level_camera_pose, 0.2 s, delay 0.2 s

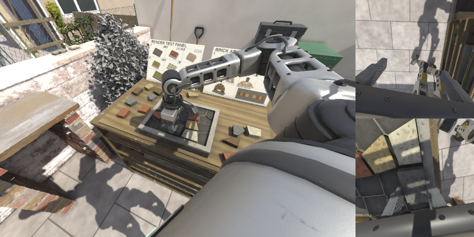R -18 400 329, 0 100 0, -34 0 -94, 45. L -494 141 -90, 0 100 0, 55 0 83, 110. Base. Head -37 47. Camera 499, 0 73 68, 100 0 0
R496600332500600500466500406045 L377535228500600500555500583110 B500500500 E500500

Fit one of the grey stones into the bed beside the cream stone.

R496604332500600500466500406035
